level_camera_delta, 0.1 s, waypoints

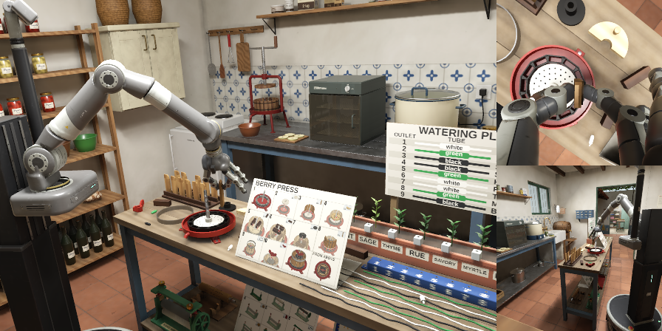R -160 599 1658, 5 92 38, 99 0 -13, 5, tips 0 -16 175, 30 100 175, 0 12 177, -30 98 175. Base. Camera 799, -2 30 95, 100 8 0

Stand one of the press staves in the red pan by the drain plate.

R510525480500497500495t500523489i500500500m500464480r500500500 B500500500
